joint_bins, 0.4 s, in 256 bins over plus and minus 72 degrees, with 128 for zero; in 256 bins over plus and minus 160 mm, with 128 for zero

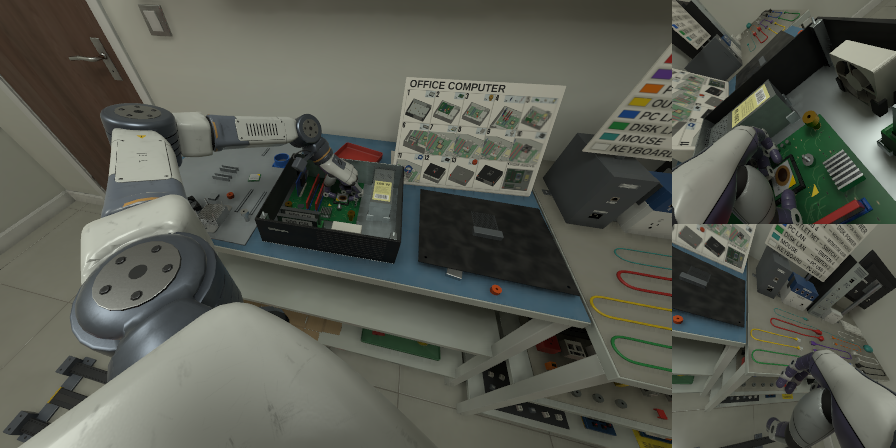R joints 121 78 -103 139 75 -79 63, 421 -270 186, 0 0 -100, 100 0 0, 37, tips 15 20 124, 24 73 125, 6 73 125, -10 40 66, -22 39 60. L joints 90 80 -106 90 124 -52 -63, 500 428 12, 0 0 -100, -55 84 0, 21, tips 16 -22 107, 17 -72 107, 6 -44 74, -10 -40 66, -21 -39 59. Torso joints 598. Base. Head 45 48. Camera 105 56 508, 47 48 -74, 71 -70 0

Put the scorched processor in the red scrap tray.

128 127 128 128 128 128 128 99 128 128 128 128 128 128 128 128 128 128 128 128 128 128 128 128 128 128 128 128 128 128 12 129 119 128 129 137 129 128 128 128 128 128 128 128 128 128 128 128 128 128 128 128
